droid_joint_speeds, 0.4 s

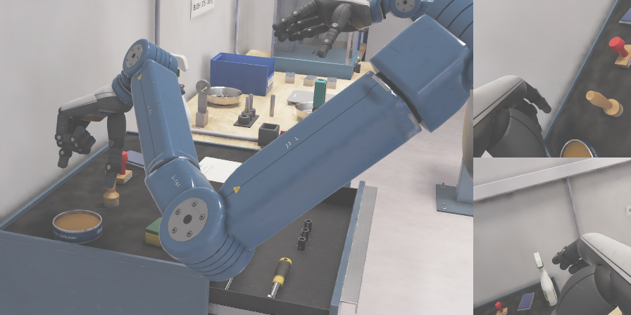R joints 56 37 -50 98 -105 40 -133, 829 -6 1301, -3 81 -58, 97 17 20, 136, tips 21 -15 175, 30 148 177, 6 149 178, -18 150 173, -40 147 146. L joints 20 44 -6 103 13 -90 25, 718 600 1082, -10 28 -95, -91 -41 -3, 79, tips 22 2 176, 22 -135 178, 9 -62 106, -14 -57 94, -31 -55 85. Torso joints 573. Camera -553 1012 1631, 79 -49 -36, -50 -86 5

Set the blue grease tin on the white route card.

[0.00, 0.00, 0.00, -0.01, 0.01, 0.00, -0.01, 0.00, 0.000, 0.000, 0.000, 0.000, 0.000, 0.000, 0.000, 0.000, 0.000, 0.000, 0.000, 0.000, 0.000, 0.000, 0.000, -0.25, 0.12, 0.03, 0.08, -0.08, 0.08, -0.03, 0.42, 0.000, 0.000, 0.000, 0.000, 0.000, 0.000, 0.000, 0.000, 0.000, 0.000, 0.000, 0.000, 0.000, 0.000, 0.000, 0.000]
